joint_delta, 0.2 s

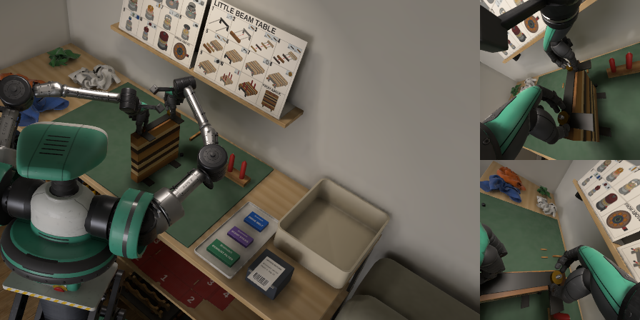R joints 115 35 -90 72 95 -66 8, 656 -131 1082, 0 0 -100, 87 50 0, 30, tips 15 25 125, 23 70 125, 7 69 125, -10 40 66, -22 39 59. L joints 138 11 -109 91 91 -74 83, 524 -59 1082, 1 0 -100, -100 -8 -1, 30, tips 15 -24 124, 24 -69 125, 7 -69 125, -10 -40 66, -22 -40 59. Torso joints 213. Base. Camera -799 -521 2232, 74 5 -67, 19 -97 14

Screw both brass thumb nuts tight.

R499499500497500500499498t500500500i500498500m500499500r500500501l500500501 L499500500498500501499477t501481495i499508498m499507497r500500497l501500498 B500500500
